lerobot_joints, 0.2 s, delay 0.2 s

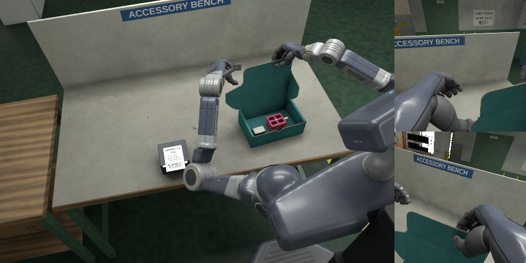R joints 29 85 -69 80 62 -54 53, 656 -30 293, 20 48 -85, 96 7 27, 7, tips 15 38 122, 21 58 124, 4 62 124, -12 61 122, -28 63 109. L joints 37 63 -43 84 57 -65 36, 652 154 286, 24 -60 -76, -97 -9 -24, 59, tips 15 -10 124, 21 -84 125, 4 -84 125, -12 -85 121, -27 -85 109. Torso joints 544. Base. Camera -254 455 1172, 60 -9 -79, -23 -97 -6
{"right_j1.pos": 29.5, "right_j2.pos": 84.9, "right_j3.pos": -69.0, "right_j4.pos": 80.0, "right_j5.pos": 61.8, "right_j6.pos": -53.7, "right_j7.pos": 52.5, "right_grip.pos": 8, "right_thumb_x.pos": 15.4, "right_thumb_y.pos": 37.8, "right_thumb_z.pos": 122.4, "right_index_x.pos": 20.8, "right_index_y.pos": 58.2, "right_index_z.pos": 124.1, "right_middle_x.pos": 3.8, "right_middle_y.pos": 62.2, "right_middle_z.pos": 124.2, "right_ring_x.pos": -12.4, "right_ring_y.pos": 60.8, "right_ring_z.pos": 121.8, "right_little_x.pos": -28.2, "right_little_y.pos": 63.2, "right_little_z.pos": 109.3, "left_j1.pos": 36.9, "left_j2.pos": 63.0, "left_j3.pos": -42.6, "left_j4.pos": 84.4, "left_j5.pos": 57.1, "left_j6.pos": -65.2, "left_j7.pos": 36.1, "left_grip.pos": 62, "left_thumb_x.pos": 14.9, "left_thumb_y.pos": -9.5, "left_thumb_z.pos": 124.3, "left_index_x.pos": 21.1, "left_index_y.pos": -83.7, "left_index_z.pos": 125.2, "left_middle_x.pos": 3.8, "left_middle_y.pos": -84.1, "left_middle_z.pos": 124.8, "left_ring_x.pos": -12.1, "left_ring_y.pos": -84.7, "left_ring_z.pos": 121.3, "left_little_x.pos": -27.4, "left_little_y.pos": -85.5, "left_little_z.pos": 109.4, "t1.pos": 543.8, "forward.pos": 0.0, "left.pos": 0.0, "turn_left.pos": 0.0}

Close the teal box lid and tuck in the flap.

{"right_j1.pos": 27.4, "right_j2.pos": 84.8, "right_j3.pos": -69.5, "right_j4.pos": 79.5, "right_j5.pos": 59.8, "right_j6.pos": -53.6, "right_j7.pos": 54.7, "right_grip.pos": 0, "right_thumb_x.pos": 19.4, "right_thumb_y.pos": 67.2, "right_thumb_z.pos": 107.4, "right_index_x.pos": 19.8, "right_index_y.pos": 38.0, "right_index_z.pos": 115.5, "right_middle_x.pos": 4.3, "right_middle_y.pos": 51.4, "right_middle_z.pos": 120.8, "right_ring_x.pos": -12.4, "right_ring_y.pos": 55.6, "right_ring_z.pos": 121.7, "right_little_x.pos": -27.1, "right_little_y.pos": 58.0, "right_little_z.pos": 109.3, "left_j1.pos": 41.9, "left_j2.pos": 58.1, "left_j3.pos": -37.9, "left_j4.pos": 75.2, "left_j5.pos": 67.2, "left_j6.pos": -60.8, "left_j7.pos": 27.5, "left_grip.pos": 62, "left_thumb_x.pos": 15.1, "left_thumb_y.pos": -9.5, "left_thumb_z.pos": 124.4, "left_index_x.pos": 21.1, "left_index_y.pos": -84.0, "left_index_z.pos": 125.2, "left_middle_x.pos": 3.9, "left_middle_y.pos": -84.2, "left_middle_z.pos": 124.8, "left_ring_x.pos": -12.1, "left_ring_y.pos": -85.2, "left_ring_z.pos": 121.1, "left_little_x.pos": -27.3, "left_little_y.pos": -86.0, "left_little_z.pos": 109.3, "t1.pos": 543.4, "forward.pos": 0.0, "left.pos": 0.1, "turn_left.pos": 0.0}
